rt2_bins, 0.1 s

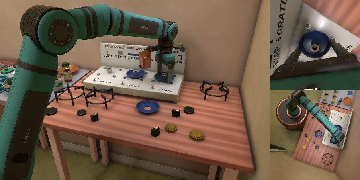R 885 -58 71, 0 0 -100, -49 -87 0, 101. Camera 45 -569 522, 67 56 -48, 63 -77 -2

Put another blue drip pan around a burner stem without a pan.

0 128 128 128 128 128 128 0
